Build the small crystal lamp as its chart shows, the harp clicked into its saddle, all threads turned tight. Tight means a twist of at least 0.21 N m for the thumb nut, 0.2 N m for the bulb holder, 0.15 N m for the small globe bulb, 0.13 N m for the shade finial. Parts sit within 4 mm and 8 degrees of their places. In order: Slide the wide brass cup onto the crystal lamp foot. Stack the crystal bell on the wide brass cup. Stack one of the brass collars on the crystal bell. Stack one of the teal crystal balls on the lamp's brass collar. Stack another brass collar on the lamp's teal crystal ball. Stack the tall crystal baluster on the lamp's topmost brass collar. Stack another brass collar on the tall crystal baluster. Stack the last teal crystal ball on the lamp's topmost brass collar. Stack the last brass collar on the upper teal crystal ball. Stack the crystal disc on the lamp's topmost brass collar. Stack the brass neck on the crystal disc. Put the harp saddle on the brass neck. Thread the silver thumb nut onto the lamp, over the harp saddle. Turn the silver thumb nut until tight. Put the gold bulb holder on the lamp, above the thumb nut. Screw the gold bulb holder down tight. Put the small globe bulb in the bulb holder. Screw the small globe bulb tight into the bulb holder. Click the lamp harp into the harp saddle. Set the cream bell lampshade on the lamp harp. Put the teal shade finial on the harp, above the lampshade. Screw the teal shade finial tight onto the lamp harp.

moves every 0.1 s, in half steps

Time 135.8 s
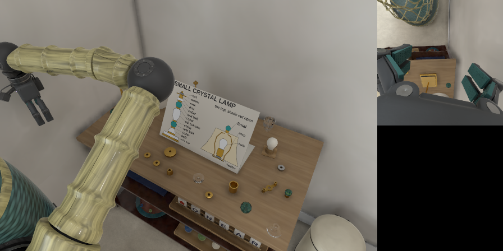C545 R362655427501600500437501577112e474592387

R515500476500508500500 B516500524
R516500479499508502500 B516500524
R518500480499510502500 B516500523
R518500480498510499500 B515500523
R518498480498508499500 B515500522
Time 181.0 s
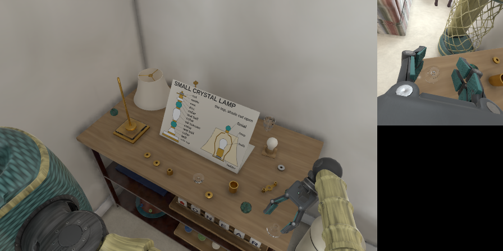C545 R569714352435564459447500585068e563646268

hold
hold
hold
hold
R497498501
hold
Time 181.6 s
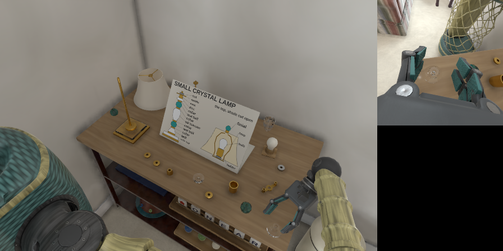C545 R569714352436564458446501584068e563646269

hold
hold
R500512496
R500526491
R498536490
R498540495e498516499
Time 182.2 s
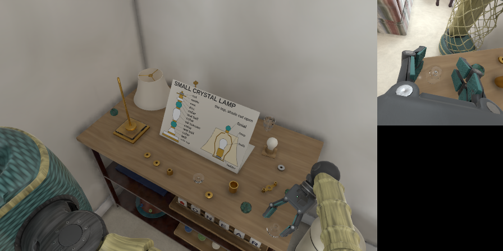C545 R569719351435564458446501584068e563646269

R498536499503500499500
R500526500
R500514500
R498506499
hold
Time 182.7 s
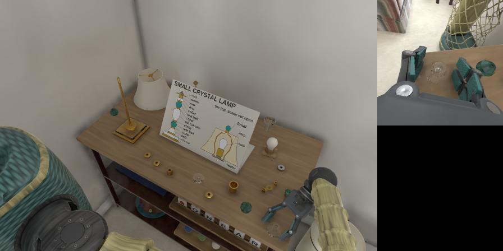C545 R569726350436564459446500584068e563649270

hold
R499498502500500500473
hold
hold
hold
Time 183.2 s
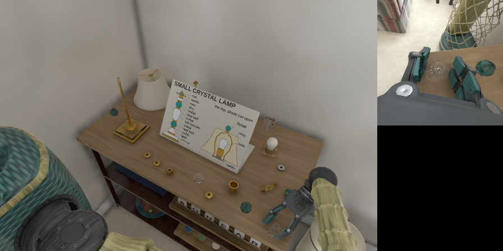C545 R569726351436564459446500584053e563649270

hold
hold
R496478500
R494456504500502500500
R479440517500506500500
R463438534498512499500
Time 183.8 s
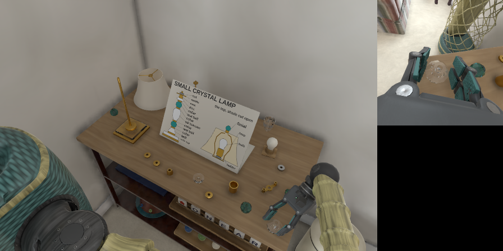C545 R569720351435565460447500585053e563647268

R444444551498516499500
R429452565499520502500
R422458570501522503500
R422458570502524501500
R425458569502524501500
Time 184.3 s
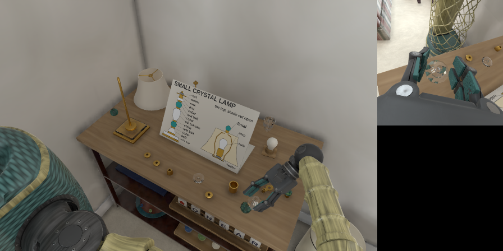C545 R550705369429565472464501593053e563644270

R426460567501522503500
R427460568501520503500e504500520
R427460568499518502500e507502529
R425460569500516500500
R423458568502516501500
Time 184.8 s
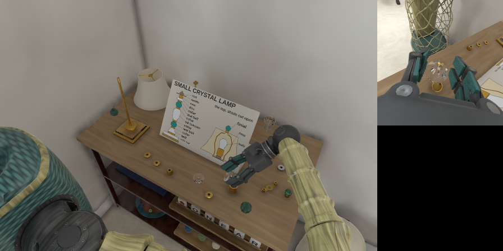C545 R530694387425565484480501598053e565643277

R426458567502514501500
R426458567502512501500
R425460569502510501500
R424460571501508503500
R425458569500508500500e505494566
